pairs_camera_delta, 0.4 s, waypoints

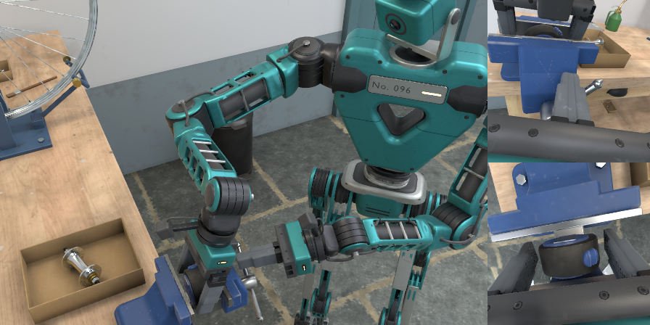R -88 225 896, -30 82 49, -43 -57 70, 86. L 0 188 945, -97 23 0, -15 -63 76, 0. Camera 841, -1 -77 -64

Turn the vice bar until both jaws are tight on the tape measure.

R: position x=+1 y=-25 z=-20 rotation rx=+0.0 ry=-0.1 rz=+0.1 | L: position x=+25 y=+34 z=-27 rotation rx=+0.5 ry=+4.2 rz=-2.2 grip=+1
